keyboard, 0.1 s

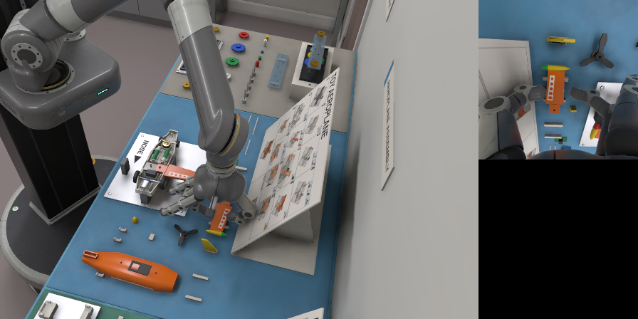R 10 862 587, 0 100 0, -97 0 24, 41, tips 0 -33 158, 30 122 159, 0 31 160, -30 125 157. Base. Camera 887, 5 75 66, 100 -7 0

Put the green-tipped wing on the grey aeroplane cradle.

> f3
